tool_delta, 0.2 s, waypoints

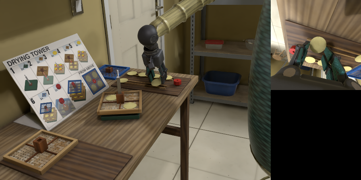R 68 497 1185, 16 94 31, -89 0 45, 49. Camera 560, -3 43 90, 100 7 0

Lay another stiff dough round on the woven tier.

R496500486500500500499
